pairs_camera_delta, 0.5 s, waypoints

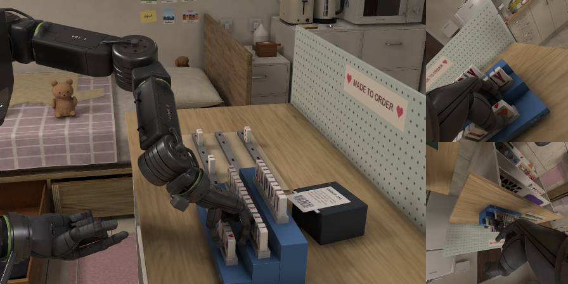R -134 122 753, 96 -28 2, 9 39 92, 29, tips 12 11 104, 12 68 105, 5 37 62, -9 34 56, -18 33 50. L 33 180 1019, 12 92 38, -97 19 -16, 26, tips 13 -19 104, 20 -58 105, 5 -56 105, -9 -35 52, -18 -33 48. Base. Camera 627, 1 -92 -38

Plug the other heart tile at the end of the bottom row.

R: position x=+0 y=+0 z=+0 grip=+1 thumb thumb_x=+0 thumb_y=+0 thumb_z=+0 index index_x=+0 index_y=+0 index_z=+0 middle middle_x=+0 middle_y=+0 middle_z=-1 ring ring_x=+0 ring_y=+0 ring_z=+0 little little_x=+0 little_y=+0 little_z=+0 | L: position x=-18 y=-70 z=+6 grip=+12 thumb thumb_x=+0 thumb_y=+4 thumb_z=+1 index index_x=-1 index_y=-5 index_z=+0 middle middle_x=+0 middle_y=-10 middle_z=+1 ring ring_x=+0 ring_y=+0 ring_z=+3 little little_x=+0 little_y=+0 little_z=+1 | base forward=+0 left=+0 turn_left=+0.0
